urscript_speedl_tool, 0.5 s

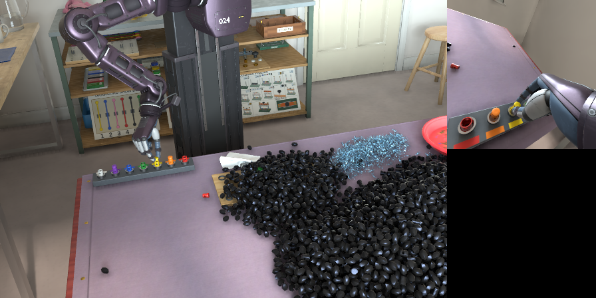R -240 677 1180, 23 96 -19, -54 -4 -84, 3, tips 12 28 105, 13 50 106, 6 37 60, -8 34 54, -18 33 49. Base. Camera 733, -3 49 87, 100 7 0

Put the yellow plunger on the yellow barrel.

speedl(in_tool([0.000, 0.000, 0.001, 0.00, 0.00, 0.00]), a=5)
rq_move(229)
set_thumb([-0.002, -0.015, 0.002])
set_index([-0.002, 0.016, 0.002])
set_middle([0.000, 0.000, 0.000])
set_ring([0.000, 0.000, 0.000])
set_little([0.000, 0.000, 0.000])
set_base([0.000, 0.000, 0.000])
